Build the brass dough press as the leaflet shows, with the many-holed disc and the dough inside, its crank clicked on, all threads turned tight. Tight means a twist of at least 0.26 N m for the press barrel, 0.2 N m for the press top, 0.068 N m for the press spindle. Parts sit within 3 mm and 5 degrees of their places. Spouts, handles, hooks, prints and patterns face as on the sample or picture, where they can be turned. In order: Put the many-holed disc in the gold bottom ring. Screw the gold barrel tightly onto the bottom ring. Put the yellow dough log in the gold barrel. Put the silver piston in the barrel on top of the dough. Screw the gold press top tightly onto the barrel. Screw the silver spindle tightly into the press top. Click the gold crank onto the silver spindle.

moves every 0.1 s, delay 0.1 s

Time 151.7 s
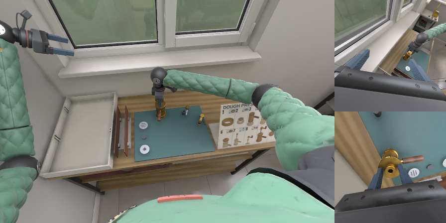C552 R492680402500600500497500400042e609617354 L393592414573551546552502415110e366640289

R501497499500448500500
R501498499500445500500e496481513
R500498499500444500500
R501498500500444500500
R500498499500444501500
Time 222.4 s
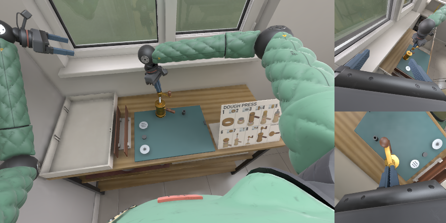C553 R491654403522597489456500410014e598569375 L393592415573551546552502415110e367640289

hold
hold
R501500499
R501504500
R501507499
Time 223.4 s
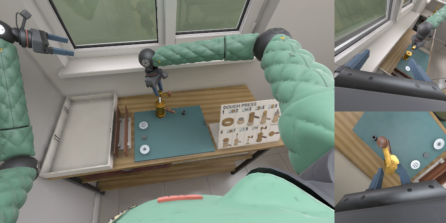C553 R491657402522597489456500410039e598571375 L393592414573551546552502415110e367640289

hold
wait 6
R500497499
R500496499
hold
hold
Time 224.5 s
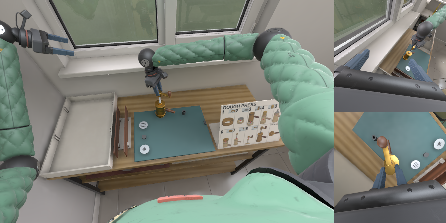C553 R491657402522597489456500410026e598571376 L393592414573551546552502415110e367640289

hold
R501497499
R501499499500500500519
hold
hold
hold
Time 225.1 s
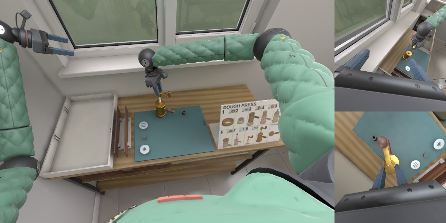C553 R491657402522597489456500410038e598571376 L393592414573551546552502415110e367640289

hold
hold
R501498499
R501490499
R501479499501500501500
R500468500506500503500
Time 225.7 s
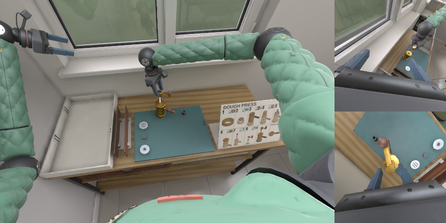C553 R491655402522597489456500410045e598571375 L393592414573551546552502415110e367640288

R501463499511500505500
R504463492514500506500
R508466483515500507500
R512474475515500507500
R514481473514500507500
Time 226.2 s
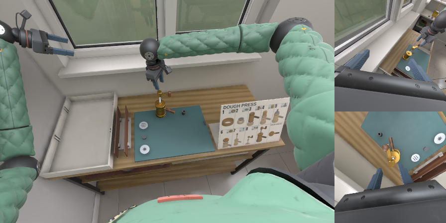C553 R493638398513599510456515412045e608562373 L393592414573551546552502415110e367640289

R512488476511500505500
R509492481508500504500e511496495
R504496489504500502500e506499498
Re500502500
R500499499
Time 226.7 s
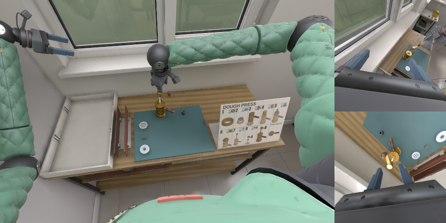C552 R497633390506597526454525415045e618559369 L392592415573551546552502415110e366640289

hold
hold
hold
hold
hold
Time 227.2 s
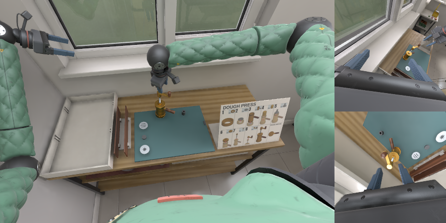C552 R497634389506597525454525415045e618560369 L393593414573551546552502415110e367640289

R501499499
hold
hold
hold
hold
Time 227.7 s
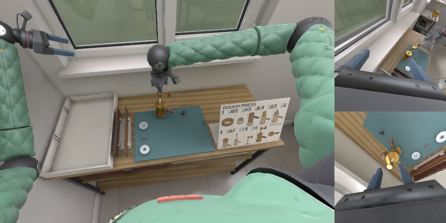C552 R497634389506597525454525415045e618560369 L393593414573551546552502415110e367640289

hold
hold
hold
hold
hold
